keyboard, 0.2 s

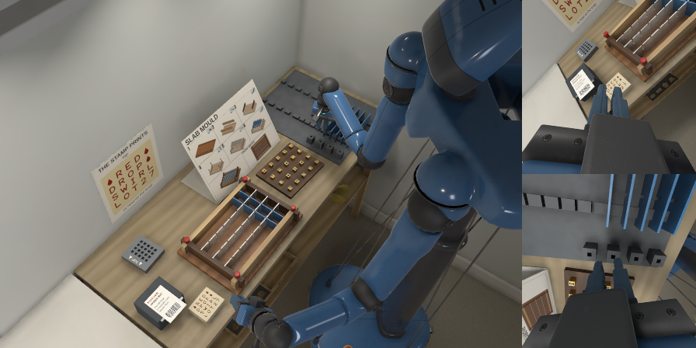R 273 1473 1396, 0 100 0, 94 0 -33, 16. L -46 1329 584, -48 57 67, 83 55 12, 10. Base. Camera 1580, 1 79 62, 100 -2 0

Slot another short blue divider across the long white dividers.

R> d25 f1 w41 e7
